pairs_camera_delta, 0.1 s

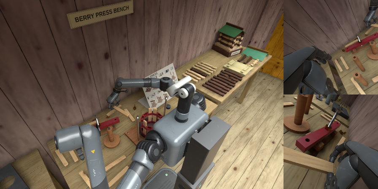R -224 109 1363, 8 80 59, -79 41 -45, 10, tips 17 27 108, 25 63 110, 6 45 64, -14 43 56. L -284 227 717, 1 75 66, 66 49 -57, 96, tips 17 13 122, 29 -106 123, 6 -107 125, -18 -107 121. Base. Camera 1057, -1 -75 -66

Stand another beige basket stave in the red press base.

R: position x=+1 y=-9 z=-8 rotation rx=+1.2 ry=-2.4 rz=-0.3 grip=-10 thumb thumb_x=+3 thumb_y=+15 thumb_z=-6 index index_x=-1 index_y=-16 index_z=-9 middle middle_x=+0 middle_y=+0 middle_z=+0 ring ring_x=+0 ring_y=+0 ring_z=+0 | L: position x=+0 y=+0 z=+0 | base forward=+0 left=+0 turn_left=+0.0
